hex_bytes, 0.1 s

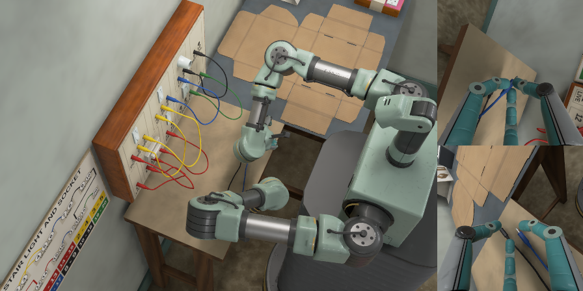R 157 1616 968, 29 69 66, -28 72 -63, 36, tips 0 -26 147, 22 13 146, -22 13 146. L -25 1604 636, -74 67 -11, -50 -65 -56, 8, tips 0 14 147, 10 -3 144, -11 -3 144. Base. Camera 1660, 0 87 49, 100 0 0

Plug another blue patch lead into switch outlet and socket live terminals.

7FC83D7C6800800800BFC8008008008008008008008008007E07FC7ED81C7A0811FFF800800800800800800800800800800800800
